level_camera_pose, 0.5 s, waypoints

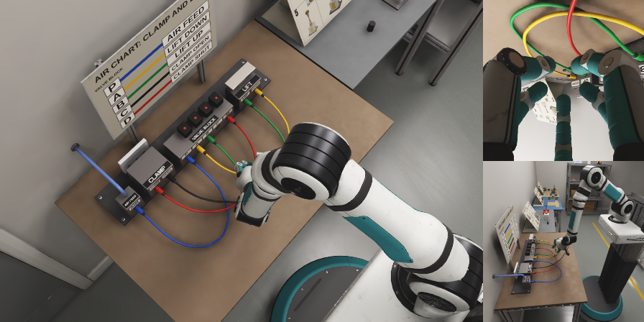R 50 1292 502, 9 73 67, -50 -55 67, 38, tips 0 -27 147, 25 -8 146, 16 22 147, -16 22 146, -26 -9 147. Base. Camera 2264, 0 93 38, 100 0 0
R513823376509573567450445567038t500500500i500500500m500500500r500500500l500500500 B500500500

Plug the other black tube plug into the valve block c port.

R546827380546571554492443582038r499500500
